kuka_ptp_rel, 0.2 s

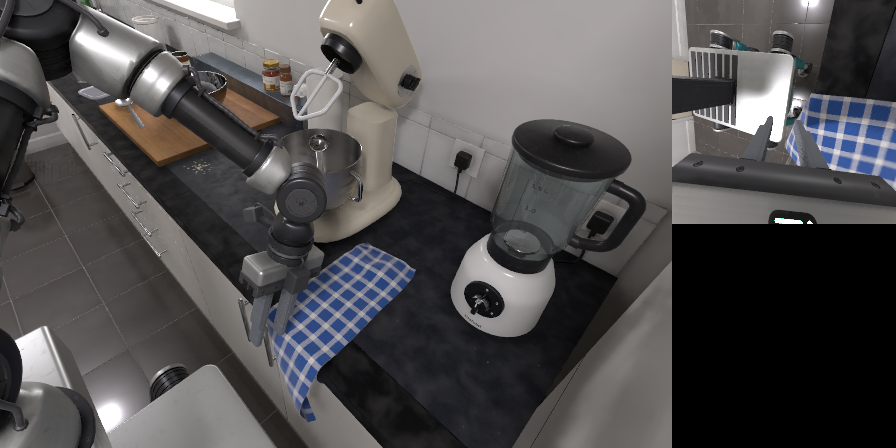R joints -49 53 -60 120 -132 -63 49, 345 9 954, -34 0 -94, 94 0 -34, 39. Torso joints 291. Camera 183 -325 1521, 52 54 -66, 73 -68 1

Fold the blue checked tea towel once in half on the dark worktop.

PTP_REL {A1 -1.61, A2 -2.79, A3 -3.21, A4 -0.50, A5 -3.10, A6 -2.78, A7 1.38}
GRIP(41.2)
